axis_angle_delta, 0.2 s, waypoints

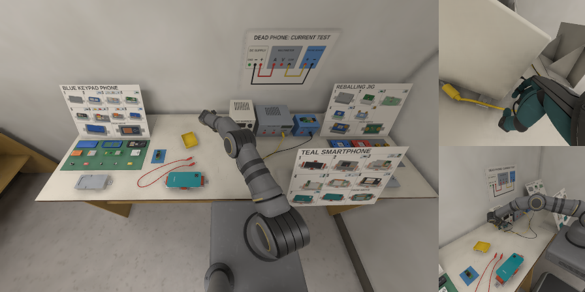R 584 102 25, 25 -7 -97, -29 -96 0, 15, tips 14 20 90, 14 59 91, 5 37 63. Base. Camera 12 159 737, 57 0 -82, 0 -100 0

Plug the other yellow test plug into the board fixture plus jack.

position: 0.0 0.1 -1.5; rotation: -0.08 0.71 0.69 0.4; gripper: 1.6; thumb: 0.0 0.0 0.0; index: 0.0 0.0 0.0; middle: 0.0 0.0 0.0
base: 0.0 0.0 0.0
